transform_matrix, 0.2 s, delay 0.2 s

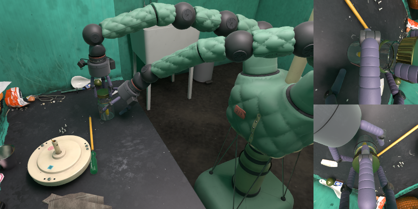R 736 -284 934, 0 0 -100, 33 95 0, 56. L 719 -278 854, 69 -27 -67, 62 -24 74, 102. Camera 847 520 1452, -33 -73 -60, -91 41 0
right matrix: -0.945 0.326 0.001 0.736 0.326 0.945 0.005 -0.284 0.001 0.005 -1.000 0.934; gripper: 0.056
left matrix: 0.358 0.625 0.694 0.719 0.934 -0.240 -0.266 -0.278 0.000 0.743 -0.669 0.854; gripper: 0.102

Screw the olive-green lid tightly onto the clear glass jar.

right matrix: -0.945 0.326 0.001 0.736 0.326 0.945 0.005 -0.285 0.001 0.005 -1.000 0.921; gripper: 0.047
left matrix: 0.358 0.625 0.693 0.719 0.934 -0.240 -0.266 -0.278 0.000 0.743 -0.670 0.852
